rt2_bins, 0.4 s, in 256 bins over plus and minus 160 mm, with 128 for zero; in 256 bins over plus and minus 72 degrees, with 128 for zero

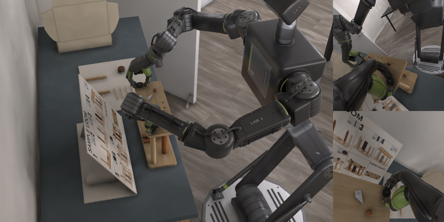R 482 -246 201, 0 0 -100, 94 -34 0, 28, tips 13 25 124, 24 68 125, 6 68 125, -9 40 58, -22 40 52. L 498 11 202, 0 0 -100, 64 77 0, 30, tips 15 -24 124, 24 -70 125, 7 -69 125, -9 -40 59, -22 -40 53. Base. Camera 779 1195 1410, -20 -71 -68, -96 28 0

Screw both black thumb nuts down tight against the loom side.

0 128 127 128 128 128 137 175 129 128 128 128 129 128 128 129 128 128 127 131 128 127 132 128 127 128 128 128 136 170 128 128 128 128 130 128 128 129 128 127 127 131 128 128 130 128 128 128
